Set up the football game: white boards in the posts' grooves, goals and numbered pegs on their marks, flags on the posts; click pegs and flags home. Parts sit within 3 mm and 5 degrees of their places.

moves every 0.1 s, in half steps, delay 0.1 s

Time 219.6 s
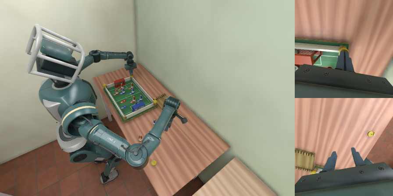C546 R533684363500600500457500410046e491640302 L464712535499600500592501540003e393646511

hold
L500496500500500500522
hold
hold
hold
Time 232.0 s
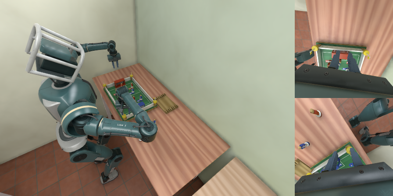C546 R466697397499600500401499487039e502647331 L429684528500600500592500540025e354635516

R569506417498532499500
R568514419497532500500
R564526423497530500500
R560540428500528500500
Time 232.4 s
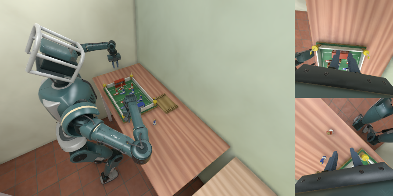C546 R480698380499600500401499510039e494645306 L429684528500600500592500540025e354635516

R546558445500520500500
R535570458498514499500
R518560478498508499500
R506542492
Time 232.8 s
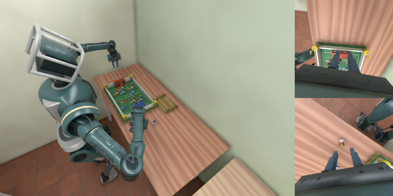C546 R490709367499600499403499526039e485647293 L429684528500600500592500540025e354635516

R500522500
hold
hold
hold
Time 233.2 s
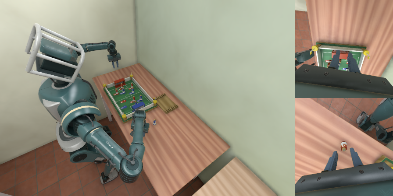C546 R491715366499600499404499527039e485648293 L429684528500600500592500540025e354635516

hold
R500504500500504500500
R498510499500508500500
R497520497501510498500e500496500
R498530499501512498500
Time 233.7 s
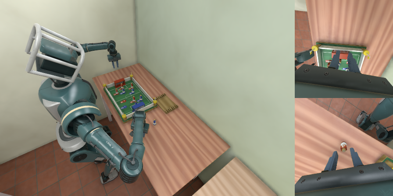C546 R490716366499600499405500531039e485648293 L429684528500600500592500540025e354635516

R501538498
R498542499500504500500
R498538499
R500528500
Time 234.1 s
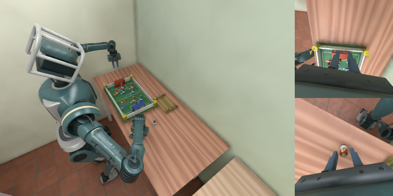C546 R490724366500600500407500536039e485649294 L429684528500600500592500540025e354635516

R502516501
hold
hold
R498500499500500500461
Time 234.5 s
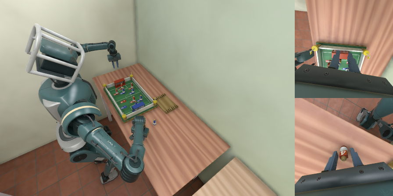C546 R490727366500600500407500535039e485651294 L429684528500600500592500540025e354635516

hold
R500500500
hold
hold
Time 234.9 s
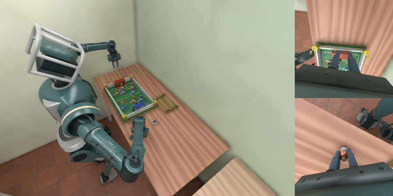C546 R490727366500600500407500536022e485651294 L429684528500600500592500540025e354635516

hold
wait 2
R499484502
R498464506
R492438519500504500500
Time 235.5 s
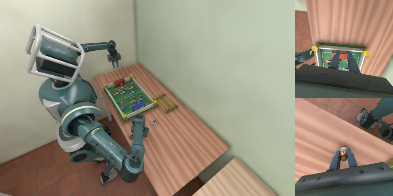C546 R490725366500600500406500535021e485650294 L429684528500600500592500540025e354635516

R482422540500508500500
R471428567500514500500
R461446587499518502500
R457468599499520502500e557510610
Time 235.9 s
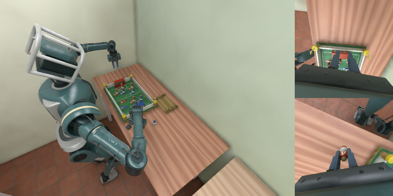C546 R485709379500600500410500544021e493649305 L429684528500600500592500540025e354635516

R456484606500522500500e551508623
R454494608500524500500
R453498607502524501500
R453498607503522500500
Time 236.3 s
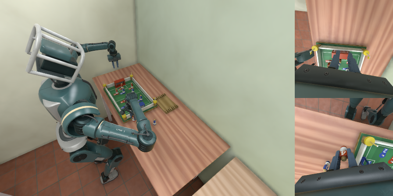C546 R477707398500600499417501556021e500651325 L429684528500600500592500540025e354635516

R453500609503522500500
R454500608500522500500 L500500500
R454500605500522500500
R454500605503522500500
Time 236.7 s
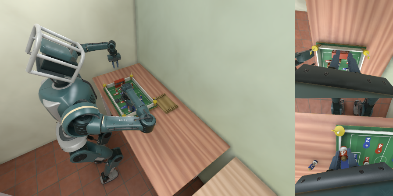C546 R467707421500600499427501569021e501654351 L429684528500600500592500540025e354635516

R456502606503522500500
R456506606501522498500
R456510603500522500500
R458524595502520501500
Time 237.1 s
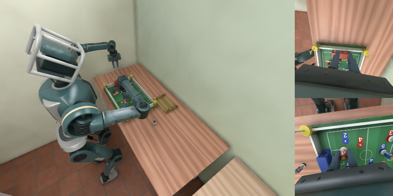C546 R458708443500600499439501580021e494656374 L429684528500600500592500540025e354635516

R465536583503516500500
R481542551501510498500
R493538520
R500524503
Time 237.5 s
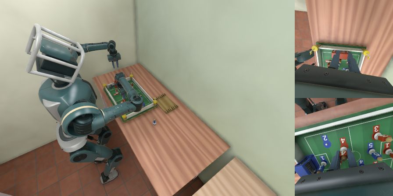C546 R451715457500600499448501585021e484658390 L429684528500600500592500540025e354635516

R500510500
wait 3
R501500498
hold
hold
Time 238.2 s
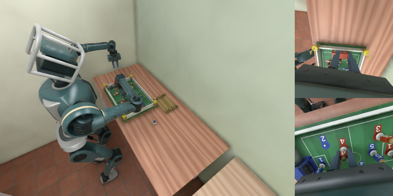C546 R451717457500600500448501585021e484660390 L429684528500600500592500540025e354635516

hold
R500506500
R502510501503500500500
R502514501
R501514498
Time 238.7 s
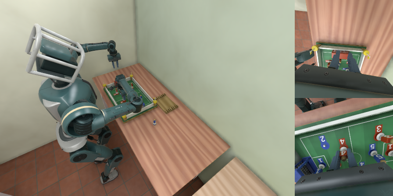C546 R452718457500600501448500585021e484660389 L429684528500600500592500540025e354635516

R500518500
R500522500
R500530500
R501536498
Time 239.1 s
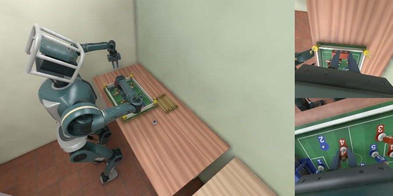C546 R452720457501600501448499585021e484661389 L429683528500600500592500540025e354635516

R501532498
hold
hold
R501524498
R501514498
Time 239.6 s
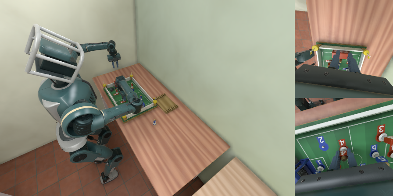C546 R452721457501600501448500585021e483662389 L429683528500600500592500540025e354635516

R501506498
R501498498
hold
R500496500
hold
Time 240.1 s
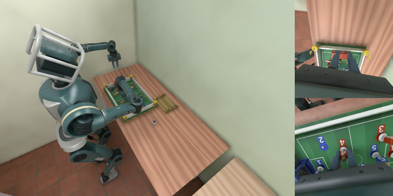C546 R452721457500600501448499585021e484662389 L429684528500600500592500540025e354635516

hold
R500496500498500499511
hold
hold
hold
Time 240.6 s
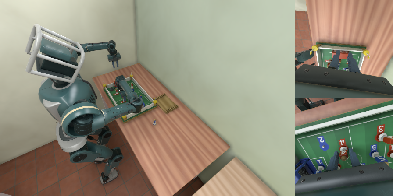C546 R452720457501600500447500585032e483661389 L429683528500600500592500540025e354635516

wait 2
R500486500
R503466497
R510438491500504500500
R525426479500510500507
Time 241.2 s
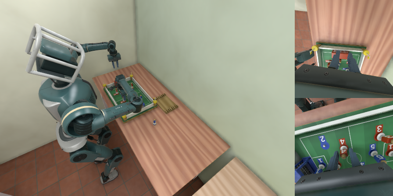C546 R452717457501600500448500585032e484660389 L429684528500600500592500540025e354635516

R551446457500522500500
R575478438499534502500
R587498427499538502500
R588502425499538502500
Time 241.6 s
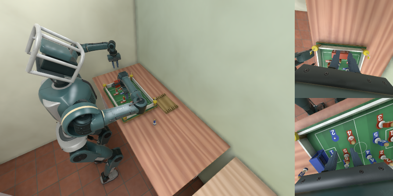C546 R461707449501600500461500592039e491655380 L429684528500600500592500540025e354635516

R588502425500538500500
R588500425500538500500
R588500425499538502500
R587500427497538500500
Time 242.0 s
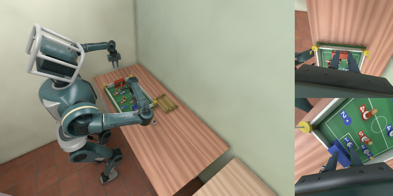C546 R480707433500600500488500599039e499655360 L429684528500600500592500540025e354635516

R588502425498538499500
R588502425500538500500
R587504427500538500500
R586508428499538502500
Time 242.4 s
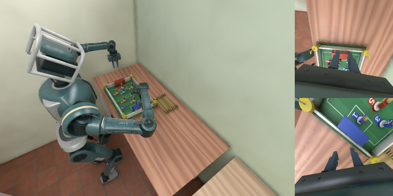C546 R498707417500600500515500599039e502655343 L429684528500600500592500540025e354635516

R581518434500536500500
R573526441500532500500e494498454
R547534459498520499500
R521532481498508499500
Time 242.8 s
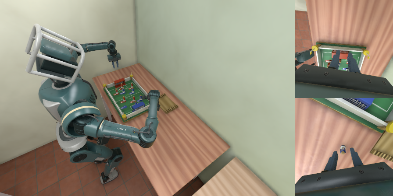C546 R515710403499600500540501592039e501655330 L429684528500600500592500540025e354635516

R505522497
hold
R499502502500500500500
hold
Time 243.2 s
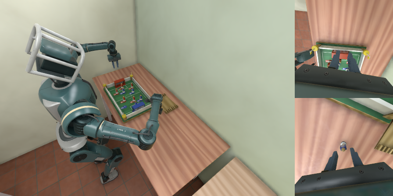C546 R518715401500600499544501590039e500656329 L429684528500600500592500540025e354635516

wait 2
R498512499500498500500
R497526497
R497542497500498500500
R498548499
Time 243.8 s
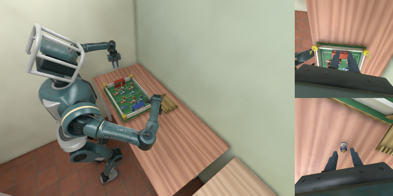C546 R517718401499600499543501590039e500657328 L429684528500600500592500540025e354635516

R500544500
R502534501
R500518500
hold
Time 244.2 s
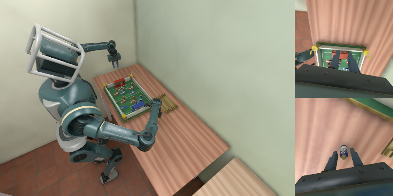C546 R517726400500600499542501591039e499660329 L429684528500600500592500540025e354635516

R500500500
R500500500500500500461
hold
hold
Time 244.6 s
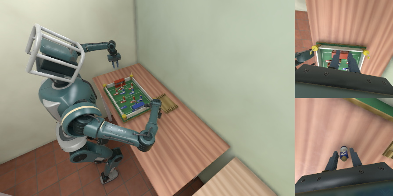C546 R517727400500600499542501591032e499661329 L429684528500600500592500540025e354635516

hold
hold
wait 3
R500484500
R499466502
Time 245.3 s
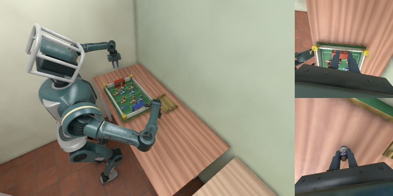C546 R517727400500600499542501591021e499661329 L429684528500600500592500540025e354635516

R493438505500496500500
R484420510500492500500
R468408520500484500500
R449416530499478502500
